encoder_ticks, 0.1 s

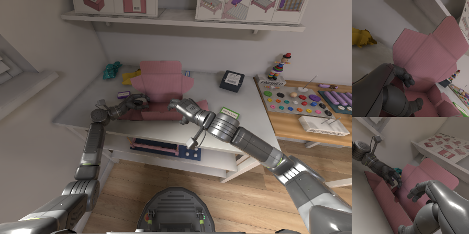R joints 42 34 -50 131 21 -56 31, 451 -2 111, 42 35 -84, 62 57 54, 60, tips 15 9 124, 23 84 125, 6 84 125, -10 40 66, -22 39 59. L joints 25 19 1 85 92 -58 8, 562 151 68, 2 -98 -21, -99 1 -13, 34, tips 24 -26 124, 23 -74 125, 10 -76 125, -10 -41 65, -21 -39 59. Torso joints 216. Base. Head 0 46. Camera 127 -1 515, 61 0 -79, 0 -100 0
2524,2437,1484,3534,2288,1415,2406,60,15,9,124,23,84,125,6,84,125,-10,40,66,-22,39,59,2335,2259,2059,3021,3094,1394,2134,34,24,-26,124,23,-74,125,10,-76,125,-10,-41,65,-21,-39,59,216,0,0,2048,2048,2568

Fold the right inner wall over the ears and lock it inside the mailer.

2601,2591,1493,3514,2580,1517,2277,60,15,9,124,23,84,125,6,84,125,-10,40,65,-21,39,58,2328,2255,2058,3007,3094,1391,2127,39,15,-20,125,23,-74,125,6,-74,125,-10,-41,64,-21,-39,59,215,0,0,2048,2048,2568
